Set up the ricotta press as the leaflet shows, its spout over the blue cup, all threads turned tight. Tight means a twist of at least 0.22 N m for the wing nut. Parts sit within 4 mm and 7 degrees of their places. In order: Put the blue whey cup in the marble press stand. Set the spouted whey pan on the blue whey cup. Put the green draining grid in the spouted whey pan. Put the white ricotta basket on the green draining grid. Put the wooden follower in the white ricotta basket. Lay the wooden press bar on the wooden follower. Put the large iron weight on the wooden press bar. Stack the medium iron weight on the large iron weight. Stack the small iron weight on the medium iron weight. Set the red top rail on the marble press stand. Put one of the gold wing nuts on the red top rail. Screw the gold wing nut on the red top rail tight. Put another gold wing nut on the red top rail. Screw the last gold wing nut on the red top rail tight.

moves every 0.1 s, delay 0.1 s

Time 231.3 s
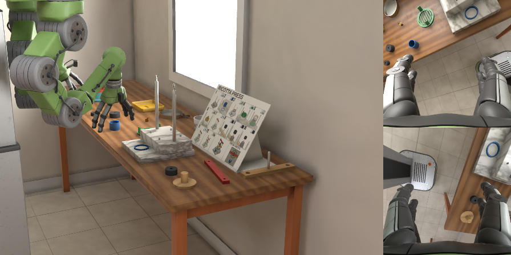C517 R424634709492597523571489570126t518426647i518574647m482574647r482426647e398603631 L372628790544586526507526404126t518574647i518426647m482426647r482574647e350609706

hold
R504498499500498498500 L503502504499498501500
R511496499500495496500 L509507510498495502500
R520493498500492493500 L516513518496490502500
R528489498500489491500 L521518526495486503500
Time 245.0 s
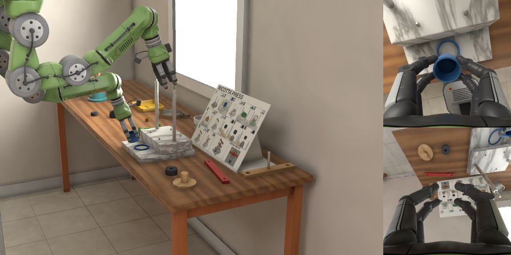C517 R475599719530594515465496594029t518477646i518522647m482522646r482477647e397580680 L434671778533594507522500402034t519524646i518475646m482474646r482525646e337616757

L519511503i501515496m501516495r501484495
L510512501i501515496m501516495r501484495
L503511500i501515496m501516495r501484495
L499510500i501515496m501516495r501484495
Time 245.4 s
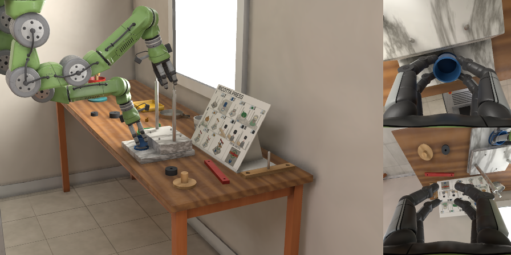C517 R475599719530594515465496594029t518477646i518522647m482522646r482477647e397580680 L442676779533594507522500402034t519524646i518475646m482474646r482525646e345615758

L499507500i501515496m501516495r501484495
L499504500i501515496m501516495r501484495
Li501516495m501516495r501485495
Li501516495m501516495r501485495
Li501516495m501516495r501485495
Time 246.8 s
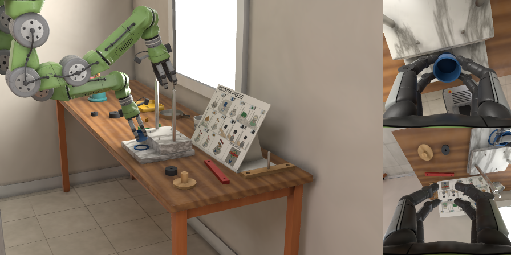C517 R475599719530594515465496594029t518477646i518522647m482522646r482477647e397580680 L441668779534594508522500402034t519524646i518475646m482474646r482525646e344614758

L482499496i502515495m502516495r502484495
L480499495i502515495m502516495r502484495
L479500495i502515495m502516495r502484495
L480499496i502515496m502516495r502484495
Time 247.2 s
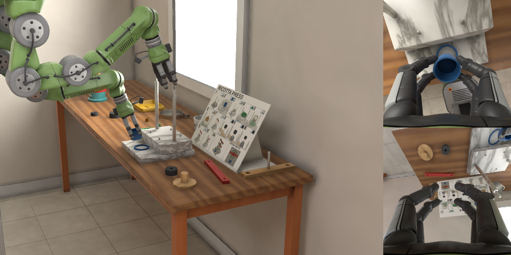C517 R475599719530594515465496594029t518477646i518522647m482522646r482477647e397580680 L435667778534594507522500402034t519524646i518475646m482474646r482525646e338614757

L482500496i502515496m502516495r502484495
L486500497i502515496m502516495r502484495
L491500498i502515496m502517495r502484495
Li502515495m502517495r502484495
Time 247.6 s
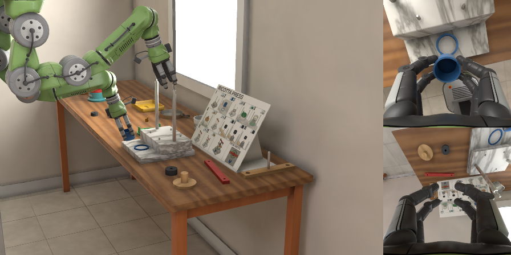C517 R475599719530594515465496594029t518477646i518522647m482522646r482477647e397580680 L428667776534594507522500402034t519524646i518475646m482474646r482525646e331615755

L498500500i502515495m502516495r502484495
Li502515496m502516495r502484495
Li502515496m502516495r502484495
L499499499i502515496m502516495r502484495
Li502515496m502517495r502484495
Li502515496m502517495r502484495
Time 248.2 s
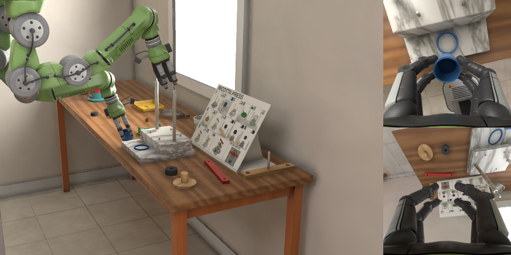C517 R475599719530594515465496594029t518477646i518522647m482522646r482477647e397580680 L427667776534594507522500402034t519524646i518475646m482474646r482525646e330615755

Li502515496m502516495r502484495
Li502516496m502516495r502484495
Li502516496m502516495r502484495
Li502516495m502517495r502484495
L500500500i502516495m502517495r502484495
L508503502i502516495m502516495r502484495
L518507504i502515495m502516495r502484495
L526509506500500499500i502515495m502516495r502484495
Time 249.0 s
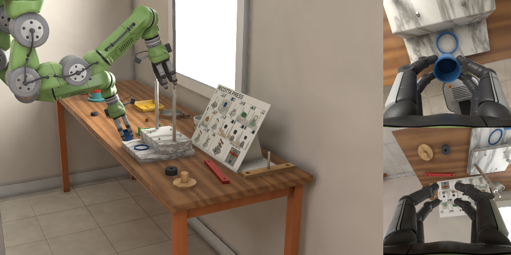C517 R475599719530594515465496594029t518477646i518522647m482522646r482477647e397580680 L428668776533594507522500402034t519524646i518475646m482474646r482525646e331615755

L528511506500500498500i502515495m502516495r502484495
L526511506i502515496m502516495r502484495
L520510504i502515496m502516495r502484495
L512511502i502515496m502516495r502484495
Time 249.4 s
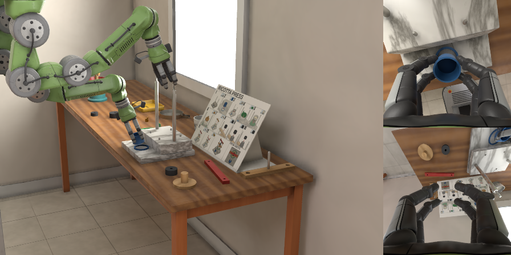C517 R475599719530594515465496594029t518477646i518522647m482522646r482477647e397580680 L439673779535594507522500402034t519524646i518475646m482474646r482525646e342615758

L504512500501500499500i502515496m502517495r502484495
L500510500i502515495m502517495r502484495
L498508500i502516495m502516495r502484495
L499504500i502516495m502516495r502484495
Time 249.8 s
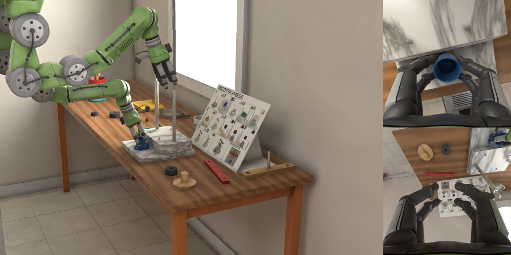C517 R475599719530594515465496594029t518477646i518522647m482522646r482477647e397580680 L442678779535593508522500402034t519524646i518475646m482474646r482525646e345615758

Li502515496m502516495r502484495
Li502515496m502516495r502484495
Li502515495m502516495r502484495
L499502500i502515495m502516495r502485495
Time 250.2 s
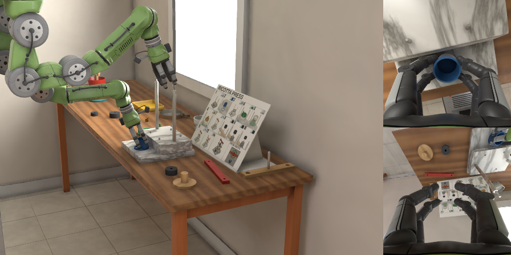C517 R475599719530594515465496594029t518477646i518522647m482522646r482477647e397580680 L442678779536593508522500402033t519524646i518475646m482474646r482525646e345615758

L499495500i502515495m502516495r502485495
L499488500i502515496m502516495r502485495
L500481500t499491497i502513497m502514496r502487496
L499479500t499493498i502510498m502511497r502490497
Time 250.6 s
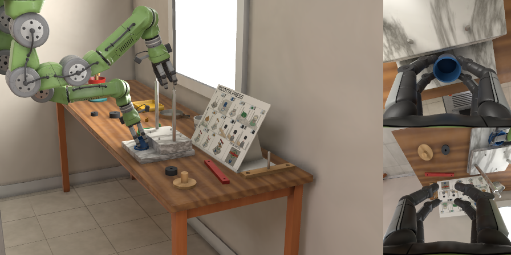C517 R475599719530594515465496594029t518477646i518522647m482522646r482477647e397581680 L443676779535593508522500402034t519524646i518475646m482474646r482525646e345615758

L498479499i502510497m502511497r502490497
L496483499i502511497m502511497r502489497
L492490498i502511497m502512497r502489497
Re501499501 L487495497i502510497m502512497r502489497e490505498
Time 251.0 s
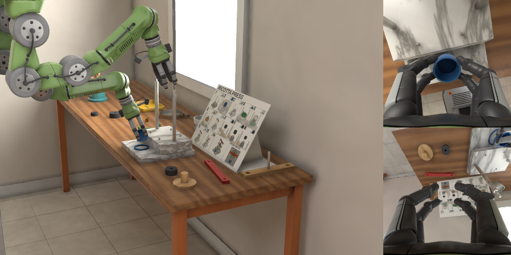C517 R475599719530594515465496594029t518477646i518522647m482522646r482477647e397580680 L442668779535593508522500402034t518525646i518474646m482474646r482525646e344613758

L482499496i502510497m502512497r502489497
L480500496i502511497m502512497r502489497
L479499496t499492498i502511497m502512497r502488497
L479500496i502511497m502512497r502488497
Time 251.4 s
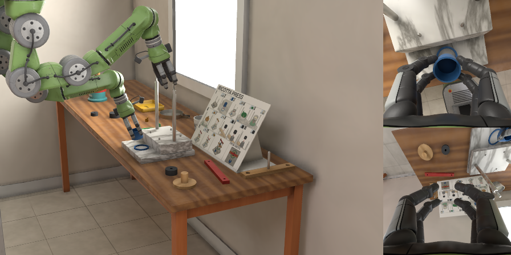C517 R475599719530594515465496594029t518477646i518522647m482522646r482477647e397580680 L436667778536593508522500402034t518525646i518474646m482474646r482525646e338615757

L482500496i502511497m502512497r502488497
L486500497i502511497m502512497r502488497
L492499498i502511497m502512497r502488497
L495500499i502511497m502512497r502488497
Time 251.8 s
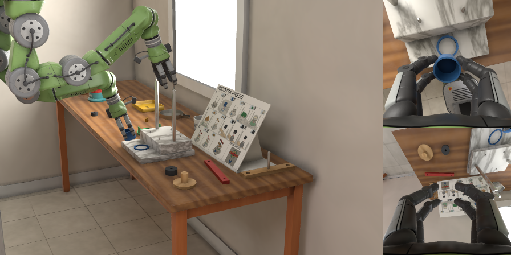C517 R475599719530594515465496594029t518477646i518522647m482522646r482477647e397580680 L428667776536593508522500402034t518525646i518474646m482474646r482525646e331616755

Li502511497m502513497r502488497
Li502511497m502513497r502488497
Li502511497m502513497r502488497
Li502511498m502513497r502488497
Li502511498m502513497r502488497
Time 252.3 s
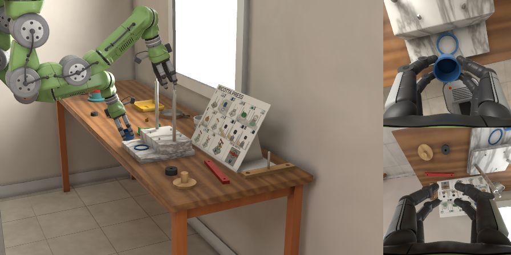C517 R475599719530594515465496594029t518477646i518522647m482522646r482477647e397580680 L427667776535593508522500402034t518525646i518474646m482474646r482525646e330616755

Li502511497m502513496r502488497
Li502511497m502512497r502489497
Li502511497m502512497r502489497
Li502510497m502512497r502489497
Li502510497m502512497r502489497
L500500500i502510497m502512497r502489497
L508503501i502510497m502512497r502489497
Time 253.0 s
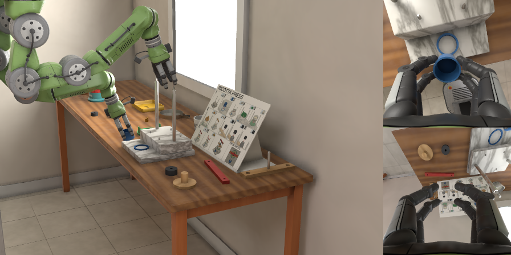C517 R475599719530594515465496594029t518477646i518522647m482522646r482477647e397580680 L427667776535593508522500402034t518525646i518474646m482474646r482525646e330616755

L517507503500500499500i502510497m502512497r502489497
L525510505i502510497m502512497r502489497
L527511506500500499500i502512497m502513496r502488497
L524511505t500490497i502514496m502515495r502486496
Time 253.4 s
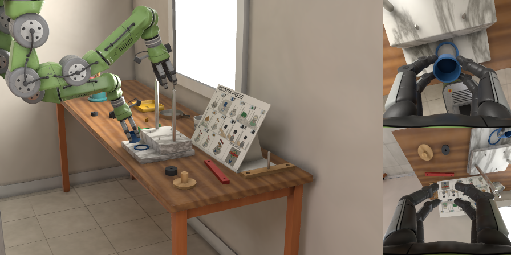C517 R475599719530594515465496594029t518477646i518522647m482522646r482477647e397580680 L435671778536593508522500402034t518525646i518474646m482474646r482525646e336616756

L518511504500500499500t500489496i502516495m502517494r502484495
L510511502i502515496m502516495r502484495
L503512501i502515496m502516495r502484495
L500511499500500499500t499489497i502515496m502516495r502484495
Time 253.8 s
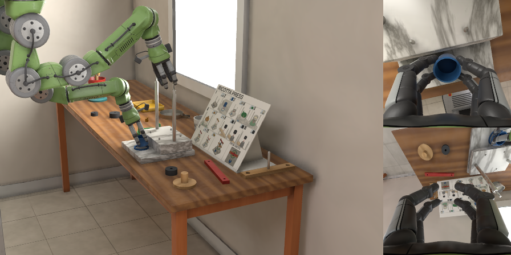C517 R475599719530594515465496594029t518477646i518522647m482522646r482477647e397580680 L442676779536593508522500402034t519524646i518475646m482475646r482525646e344616758

L499508499i502515496m502516495r502484495
Li502515496m502516495r502484495
Li502516495m502517495r502485496
L499503500i502516495m502517495r502485496
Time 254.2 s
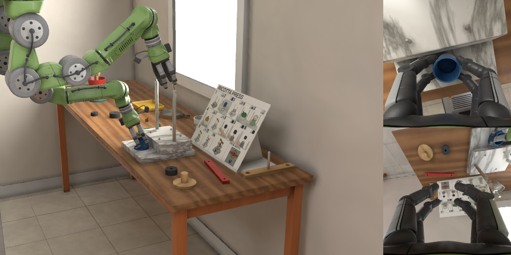C517 R475599719530594515465496594029t518477646i518522647m482522646r482477647e397580680 L443678779537592508522499402034t519524646i518474646m482474646r482525646e344616758

Li502516495m502517495r502485496
Li502516496m502517495r502485496
L499498499i502516496m502517495r502485496
L499494499500500501500i502516496m502517495r502485496
L499494500499500504500i502516495m502517495r502485496
L499495500499500507500t499491497i502513496m502514496r502487496
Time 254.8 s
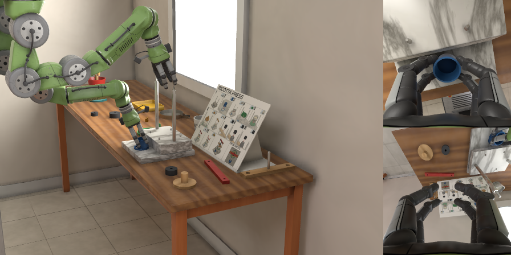C517 R475599719530594515465496594029t518477646i518522647m482522646r482477647e397580680 L443677779536593508522500402034t519524646i518475646m482474646r482525646e344616758

L499496499499500509500i502513496m502514496r502487496
L499497499499500510500i502513496m502514496r502487496
L499498499499500509500i502513496m502514496r502487496
L499498500500500506500i502513496m502514496r502487496
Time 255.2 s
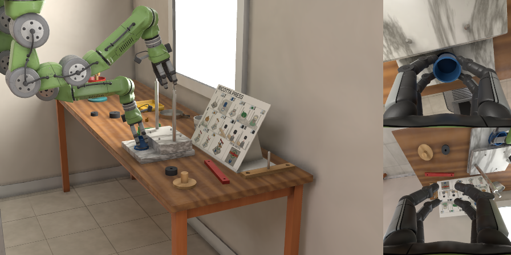C517 R475599719530594515465496594029t518477646i518522647m482522646r482477647e397580680 L442676779525597506522500402034t519524646i518475646m482474646r482525646e351613759

L499499500500500504500i502513496m502514496r502487496
Li502513496m502514496r502487496
Li502513496m502514496r502487496
Li502513496m502514496r502487496
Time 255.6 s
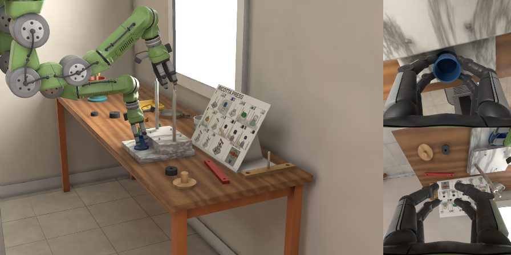C517 R475599719530594515465496594029t518477646i518522647m482522646r482477647e397580680 L442676779519598506522502402034t519524646i518475646m482474646r482525646e354611760

Li502513496m502514496r502487496
Li502513496m502514496r502487496
Li502513496m502514496r502487496
Li502513496m502514496r502487496
Li502513496m502514496r502487496
Li502513496m502514496r502487496
Li502513496m502514496r502487496
Li502513496m502514496r502487496
Li502513496m502514496r502487496
L499502500499500501500i502513496m502514496r502487496
L499506500498500501500i502513496m502514496r502487496
L499507501i502513496m502514496r502487496
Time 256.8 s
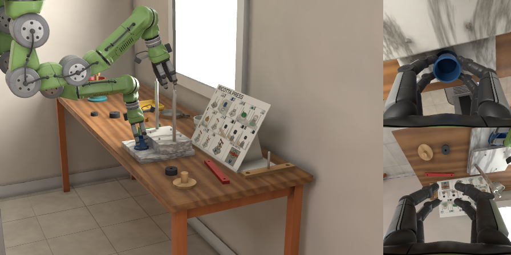C517 R475599719530594515465496594029t518477646i518522647m482522646r482477647e397580680 L442676779518598505521501402034t519524646i518475646m482474646r482525646e355611760

L499506501i502513496m502514496r502487496
L499503500i502513496m502514496r502487496
Li502513496m502514496r502487496
Li502513496m502514496r502487496
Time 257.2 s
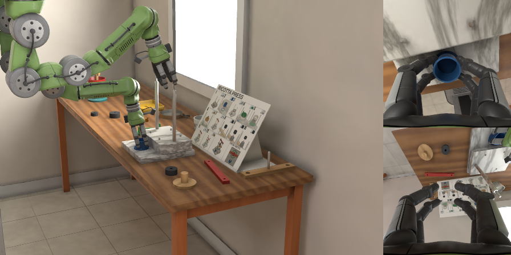C517 R475599719530594515465496594029t518477646i518522647m482522646r482477647e397580680 L442679779518598504521500402034t519524646i518475646m482474646r482525646e355611761

Li502513496m502514496r502487496
Lt499493498i502510497m502511497r502490497
Lt500498499i501503499m501504499r501497499
Lt500501500i500499500m500499500r500501500
Lt500501500i500499500m500499500r500501500
Lt500502500i500498500m500498500r500502500
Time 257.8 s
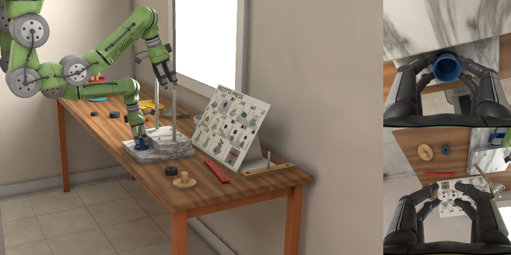C517 R475599719530594515465496594029t518477646i518522647m482522646r482477647e397580680 L442679779518598504521500402037t519526646i518473646m482473646r482526646e355611760

Lt500502500i500498500m500498500r500502500
Lt500506500i500495500m500494500r500506500
Lt500507500i500493500m500493500r500507500
Lm500495500
hold
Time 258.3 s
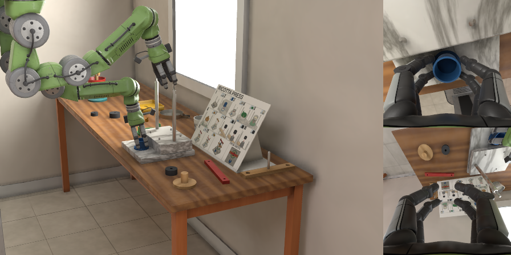C517 R475599719530594515465496594029t518477646i518522647m482522646r482477647e397580680 L442679779518598504521500402050t519533646i518467646m482467646r482533646e355612760

hold
hold
L499488500
L498477501t500504500i500497500m500497500r500503500
L496473505501502500500t500509500i500492500m500491500r500509500
